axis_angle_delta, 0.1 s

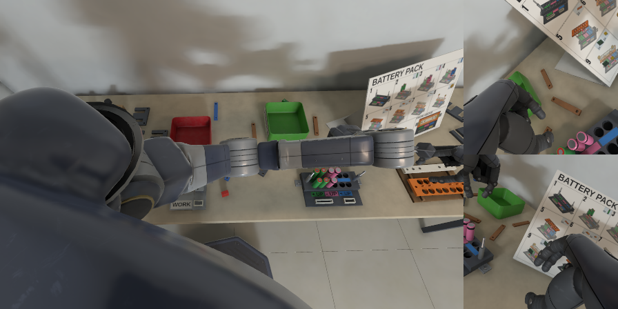R 614 -304 992, -8 33 -94, 55 80 23, 40, tips 15 19 125, 24 74 126, 6 74 125, -10 40 66, -21 39 60. L 524 -67 997, 0 -1 -100, -89 -46 0, 11, tips 15 -29 124, 15 -65 126, 7 -44 68, -10 -41 60, -22 -40 54. Base. Head 34 60. Camera 90 33 1527, 41 27 -87, 55 -83 0

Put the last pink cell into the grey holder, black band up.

right position: 0.0 0.1 0.0; rotation: -0.88 -0.45 0.12 0.1; gripper: 4.0; thumb: 0.0 0.0 0.0; index: 0.0 -0.1 0.0; middle: 0.0 0.0 0.0; ring: 0.0 0.0 0.0; little: 0.1 0.0 0.0
left position: 0.9 4.9 1.4; rotation: 0.08 0.12 0.99 0.5; gripper: 1.1; thumb: 0.0 0.1 0.0; index: 0.0 0.1 0.0; middle: 0.0 0.1 0.5; ring: 0.0 0.1 0.5; little: 0.1 0.1 0.4
base: 0.0 0.0 0.0
head: 0.1 0.0
